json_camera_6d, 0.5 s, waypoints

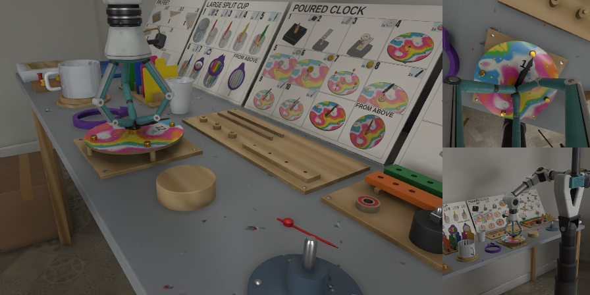R -169 -27 708, 0 92 39, 39 36 -85, 7, tips 0 -8 166, 8 5 167, -10 6 167. Camera 284, 0 -92 -39
{"arm": {"position": [-0.169, -0.027, 0.708], "rotation": [0.921, -0.150, 0.361, 0.390, 0.362, -0.847], "gripper": 0.007, "thumb": [0.000, -0.008, 0.166], "index": [0.008, 0.005, 0.167], "middle": [-0.010, 0.006, 0.167]}}

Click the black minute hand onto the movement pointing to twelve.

{"arm": {"position": [-0.169, -0.027, 0.707], "rotation": [0.921, -0.151, 0.360, 0.390, 0.361, -0.847], "gripper": 0.014, "thumb": [0.000, -0.011, 0.166], "index": [0.012, 0.007, 0.167], "middle": [-0.014, 0.009, 0.167]}}
